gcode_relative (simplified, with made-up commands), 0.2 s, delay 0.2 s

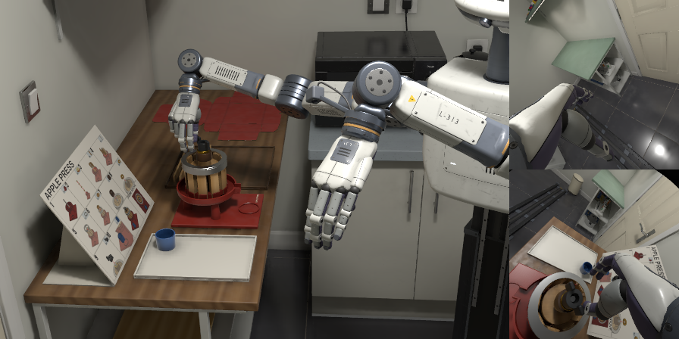R 142 -803 243, 0 0 -100, 92 40 0, 50, tips 12 16 124, 24 81 125, 6 81 125, -10 40 66, -22 39 59. L 621 -71 477, 0 0 -100, -100 0 0, 96, tips 15 12 123, 21 -106 124, 4 -106 125, -13 -107 122, -28 -104 102. Base. Camera 1439 403 1059, -71 -54 -46, -59 81 -4

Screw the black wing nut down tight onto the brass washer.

T1 G91 G1 X-11.7 Y6.0 Z-0.6 A0.0 B0.0 C3.4 S57.5
T1 M100 (thumb) 1.1 -1.5 -0.1
